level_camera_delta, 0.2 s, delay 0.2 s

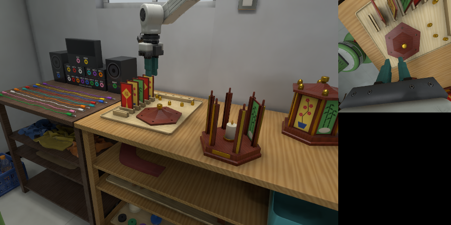R -70 194 887, 0 100 0, 68 0 73, 22. Base. Camera 415, 1 39 92, 100 -3 0

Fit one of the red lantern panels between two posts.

R415529550500477500500 B500500500
